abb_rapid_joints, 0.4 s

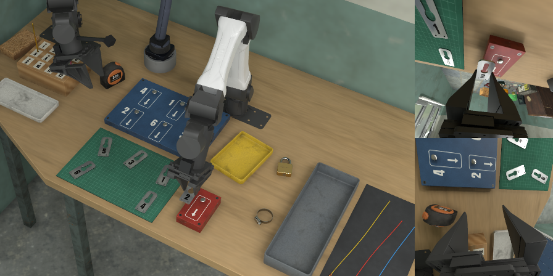R joints 39 -15 128 46 80 116, 254 -54 107, 16 36 -92, 94 21 25, 75. L joints -10 9 108 37 86 -7, 429 357 67, 43 0 -90, -4 100 -1, 29. Camera 1377 869 1440, -60 -30 -74, -48 87 4
T_ROB_R: MoveAbsJ [39.1,-14.5,127.6,45.8,80.0,116.0], vmax, fine, tool0;
T_ROB_R: g_MoveTo 75.0;
T_ROB_L: MoveAbsJ [-9.8,9.3,108.1,37.1,86.0,-6.7], vmax, fine, tool0;
T_ROB_L: g_MoveTo 28.8;

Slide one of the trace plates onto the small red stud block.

T_ROB_L: MoveAbsJ [-15.4,10.1,109.2,36.2,83.0,-13.4], vmax, fine, tool0;
T_ROB_L: g_MoveTo 18.8;
